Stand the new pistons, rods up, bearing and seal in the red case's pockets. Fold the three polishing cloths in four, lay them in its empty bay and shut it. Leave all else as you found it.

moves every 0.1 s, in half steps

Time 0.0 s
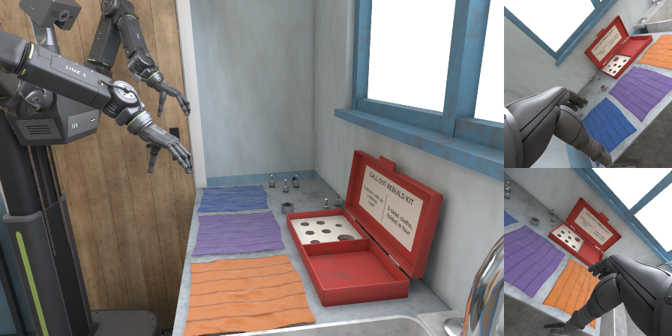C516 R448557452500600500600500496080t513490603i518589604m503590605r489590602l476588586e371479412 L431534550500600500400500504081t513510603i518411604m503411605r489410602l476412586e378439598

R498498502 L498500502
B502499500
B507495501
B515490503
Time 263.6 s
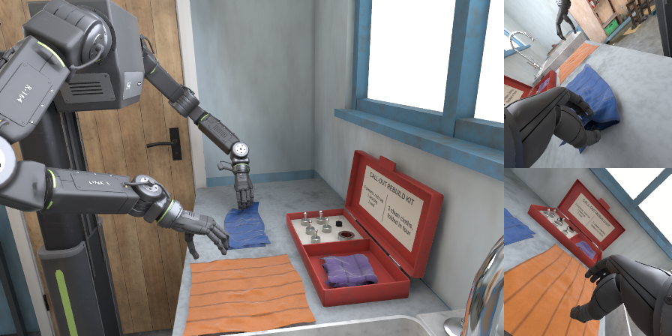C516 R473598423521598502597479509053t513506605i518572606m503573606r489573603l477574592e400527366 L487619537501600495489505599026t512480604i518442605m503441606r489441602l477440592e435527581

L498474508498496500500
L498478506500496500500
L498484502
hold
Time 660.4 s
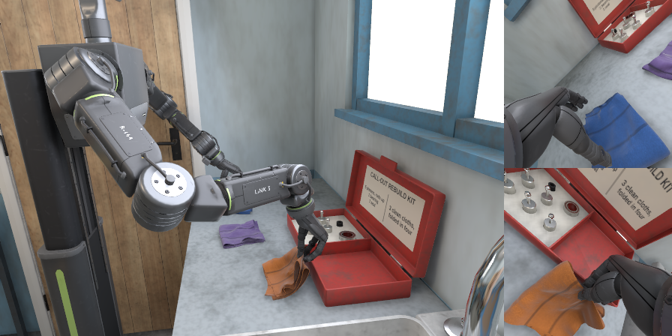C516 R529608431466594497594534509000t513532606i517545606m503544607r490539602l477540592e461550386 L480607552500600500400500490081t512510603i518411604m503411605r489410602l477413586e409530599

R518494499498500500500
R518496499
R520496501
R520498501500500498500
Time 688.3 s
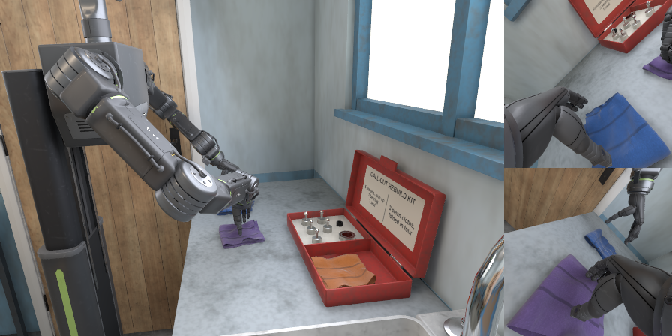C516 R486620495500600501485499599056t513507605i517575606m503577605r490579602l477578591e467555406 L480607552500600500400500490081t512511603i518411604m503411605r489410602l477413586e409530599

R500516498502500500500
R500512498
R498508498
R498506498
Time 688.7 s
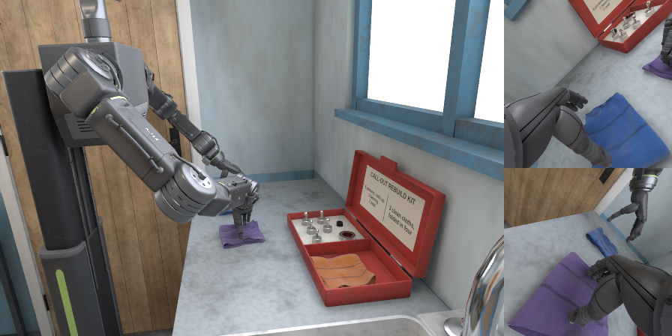C516 R486622495500600502485498599065t513501605i518579605m503579605r490579602l477578591e466556406 L480607552500600500400500490081t512511603i518411604m503411605r489410602l477413586e409530599

R498506498
R498506498
R498504498
R498502498500502500500
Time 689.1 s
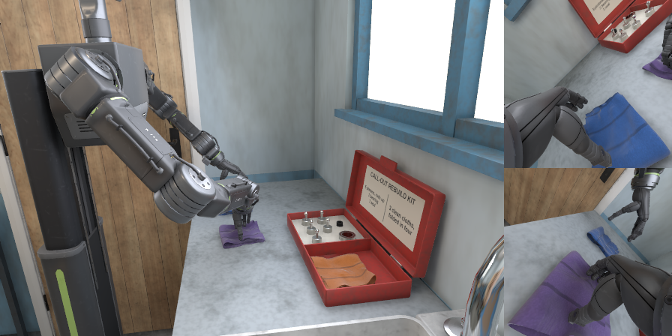C516 R486624495500600502485498599065t513501605i518579605m503579605r490579602l477578591e466556406 L480607552500600500400500490081t512511603i518411604m503411605r489410602l477413586e409530599

R500502494500504500500
R499500490500506500500t500499500
R503500478500514500500e497496478
R504500468500522500500
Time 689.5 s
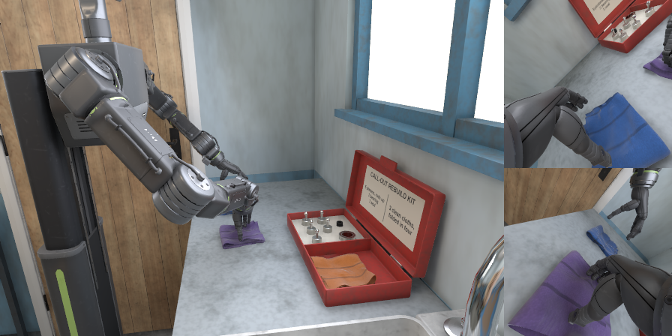C516 R486624494500600501489499599066t513500605i518579605m503579605r490579602l477578591e466556405 L480607552500600500400500490081t512511603i518411604m503411605r489410602l477413586e409530599

R506500460500526500500
R504500460500528500500
R504500458500530500500
R504500458500530500500
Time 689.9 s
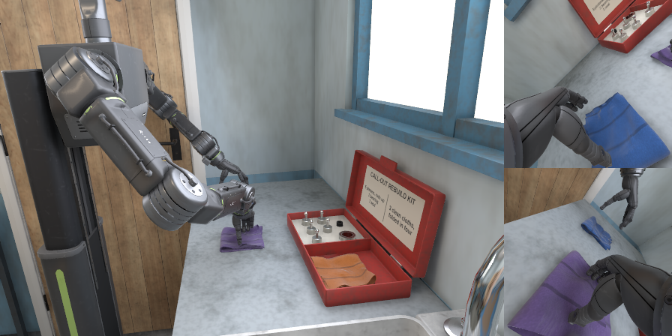C516 R487624487500600501505499600066t512500605i518579605m503579605r490579602l477578591e462556398 L480607552500600500400500490081t512511603i518411604m503411605r489410602l477413586e409530599

R506500458502530500500
R506500458502530500500
R506500458500530500500
R506500458500530500500
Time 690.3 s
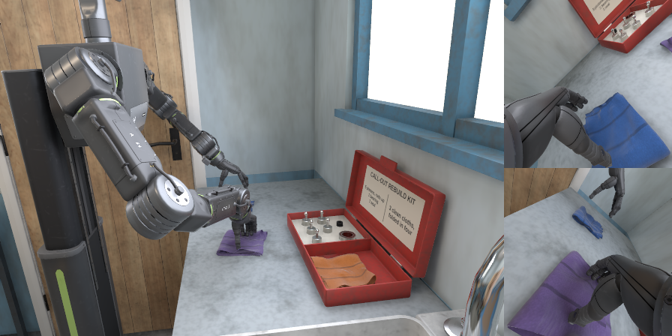C516 R489624481500600502521498598066t512500605i518579605m503579605r490579602l477578591e457557392 L480607552500600500400500490081t512511603i518411604m503411605r489410602l477413586e409530599

R504500458500530500500
R504500458500530500500
R504500458500530500500
R506500458500528498500
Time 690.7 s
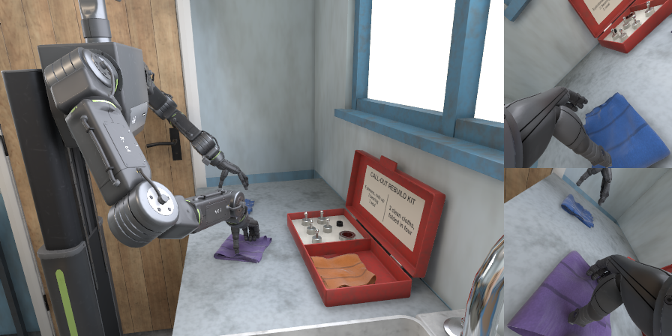C516 R490624473500600502540499592066t513500605i518579605m503579605r490579602l477578591e451558387 L480607552500600500400500490081t512511603i518411604m503411605r489410602l477413586e409530599

R506500460500530498500
R506500460500530498500
R506500460500530500500
R506500458500530500500
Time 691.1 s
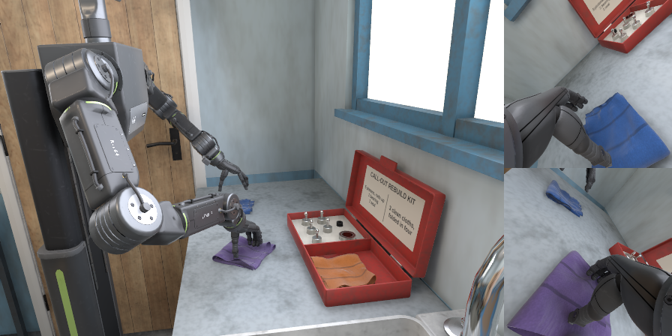C516 R491624467501600502555498583066t513500605i518579605m503579605r490579602l477578591e444559383 L480607552500600500400500490081t512511603i518411604m503411605r489410602l477413586e409530599

R506500458500530500500
R504500460500530500500
R504500460500528498500
R504502458500528498500
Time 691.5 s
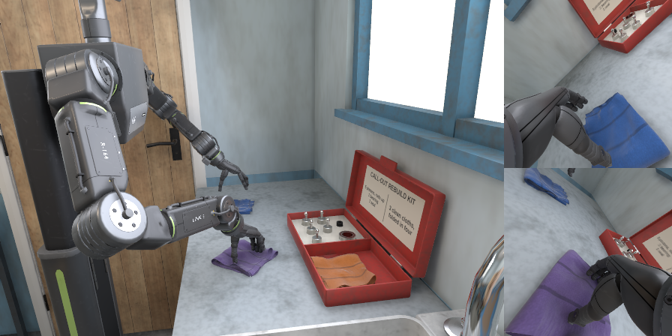C516 R492624460501600502569498572066t513500605i518579605m503579605r490579602l477578591e438560380 L480607552500600500400500490081t512511603i518411604m503411605r489410602l477413586e409530599

R506500458500530498500
R506500458500530500500
R506500460500530500500
R506500460500530500500
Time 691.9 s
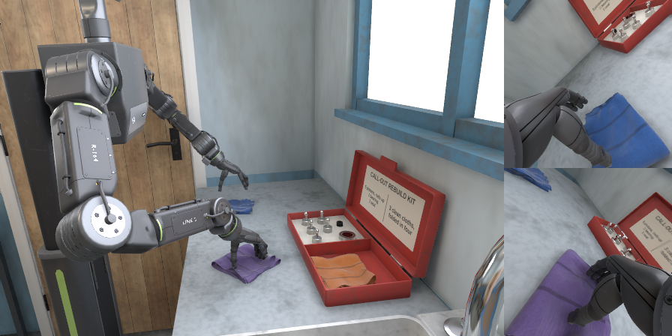C516 R493624453501600501581498559066t513500605i518579605m503579605r490579602l477578591e433560378 L480607552500600500400500490081t512511603i518411604m503411605r489410602l477413586e409530599

R504500460500530500500
R504500460500530500500
R506500460500530498500
R506500460498530498500t499499499
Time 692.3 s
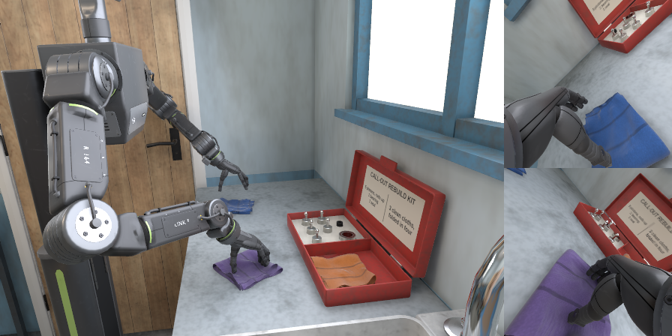C516 R494624446501600501590499544066t513500605i518579605m503579605r490579602l477578591e427561378 L480607552500600500400500490081t512511603i518411604m503411605r489410602l477413586e409530599

R506500460498530498500
R506500458500530500500
R506500458500528500500e484500495
R504500458500528500500e484500497
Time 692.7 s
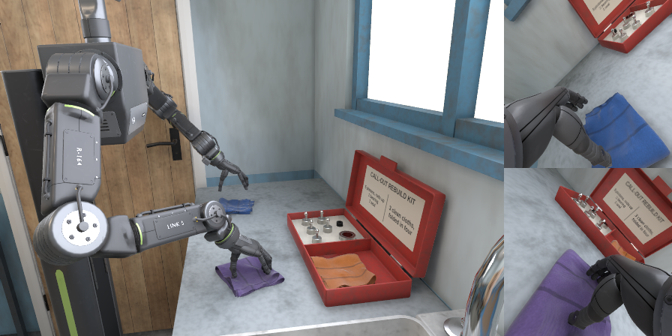C516 R495624439501600501596499527067t512499604i518579605m503579605r490579602l477578590e423561377 L480607552500600500400500490081t512511603i518411604m503411605r489410602l477413586e409530599

R506500460498530500500t500500501e484502499
R504500462500530500500
R504500464500528498500t500501501
R502500468500522498500
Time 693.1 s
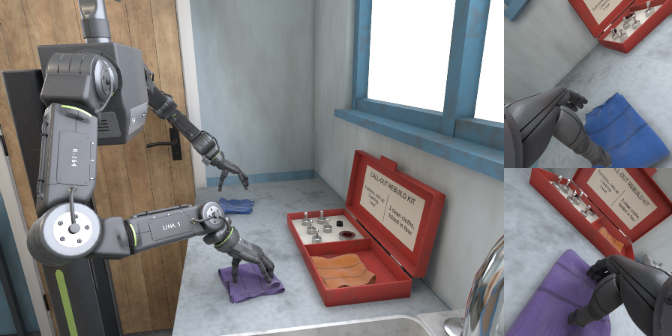C516 R496624432501600501599499510067t513499605i518579605m503579605r490579602l477579590e420562377 L480607552500600500400500490081t512511603i518411604m503411605r489410602l477413586e409531599

R501500478498514500500
R501500488
hold
hold
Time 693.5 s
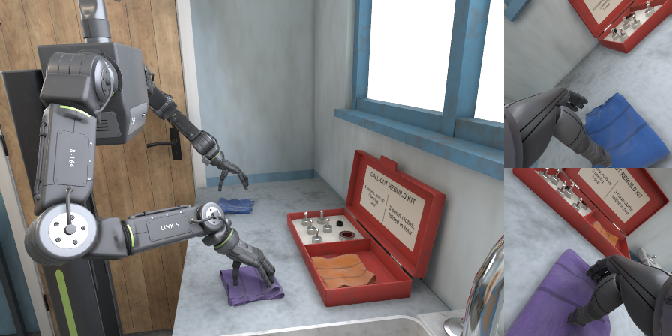C516 R497624430501600500600499504066t513499605i518579605m503579605r490579602l477579590e419562378 L480607552500600500400500490081t512511603i518411604m503411605r489410602l477413586e409531599

hold
Rt499501499
hold
Rt499502499
Rt499501500
hold
hold
hold
hold
Rt500501501
hold
hold
hold
Rt501500500
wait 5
Rt500500499
hold
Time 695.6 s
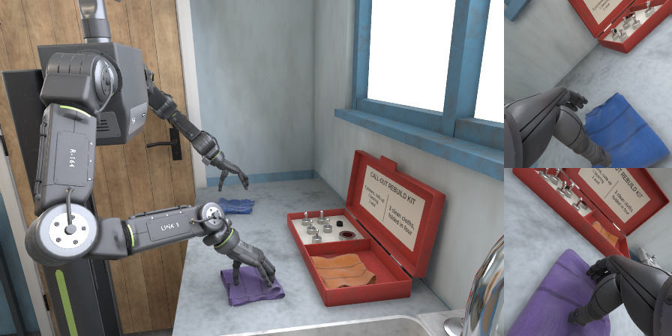C516 R497624430501600500600499504065t513500605i518579605m503579605r490579602l477579590e420562378 L480607552500600500400500490081t512511603i518411604m503411605r489410602l477413586e409531599

hold
Rt500499500
hold
R498496500
R498490500t501500500
R498484500502498498500
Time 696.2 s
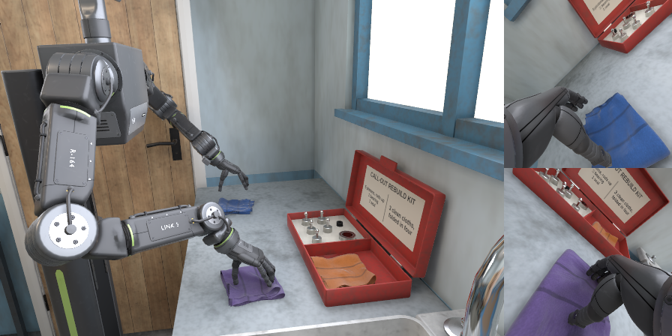C516 R497623430501600500600499504066t513499604i518579605m503579605r490579602l477579590e419562377 L480607552500600500400500490081t512511603i518411604m503411605r489410602l477413586e409531599

R498480498
R500478498t500507500i500494500m500494500r500495500l500495502
R504478500500496500500m500490500
R512480501500494504500t499507500i500494500m500495500r500495500l500495501
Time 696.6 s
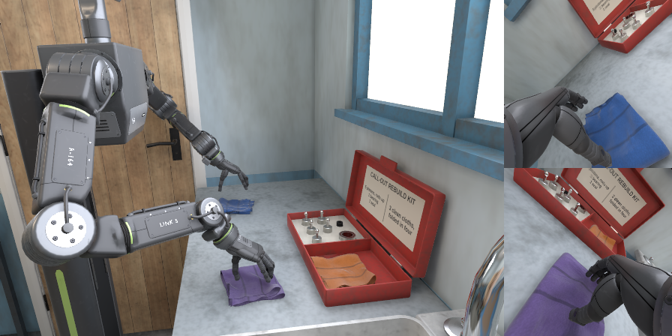C516 R497620430502600501600498506056t513505604i517574605m503573605r490575602l477575592e420560376 L480607552500600500400500490081t512511603i518411604m503411605r489410602l477413586e409531599

R520484501498492506500t499505500i500494500m500495500r500495500l500495500
R526486501498492508500t500514499i500492500r500495500
R528488503498492508500t500502500i500498500m500498500r500498500l500500499
R530490502500492506500r500498500l500501500
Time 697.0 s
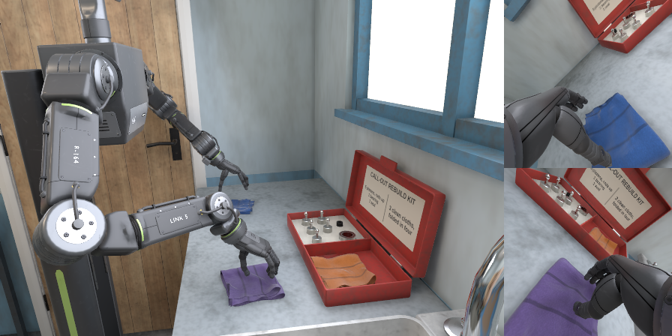C516 R501617430498600500599502510041t513514604i517567605m503569605r490570602l477571592e425560375 L480607552500600500400500490081t512511603i518411604m503411605r489410602l477413586e409531599

R528494501500492506500
R526500501500492506500
R522506499498492506500l500499500
R516510501498492504500
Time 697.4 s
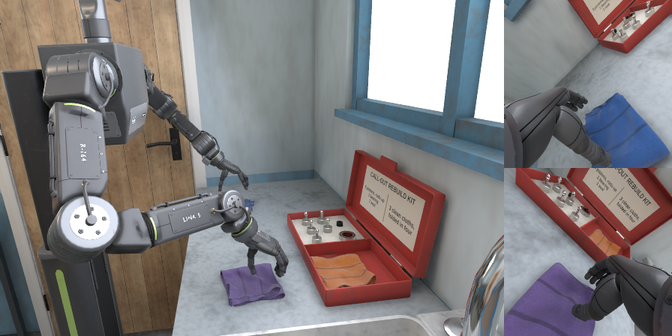C516 R506617430494600499599506515046t512510604i517569605m503569605r490569602l477571592e430559376 L480607552500600500400500490081t512511603i518411604m503411605r489410602l477413586e409531599

R512510499500494504500
R508512500500496502500
R506512500
R502512500
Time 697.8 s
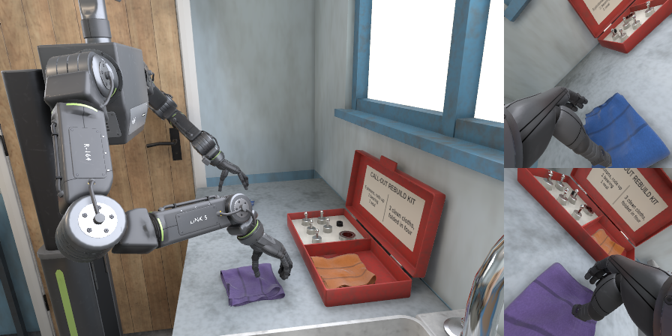C516 R508620430492600499598508518046t512510604i517569605m503569605r490569602l477571592e433559377 L480607552500600500400500490081t512511603i518411604m503411605r489410602l477413586e409530599

R500512500
R498510500
hold
hold
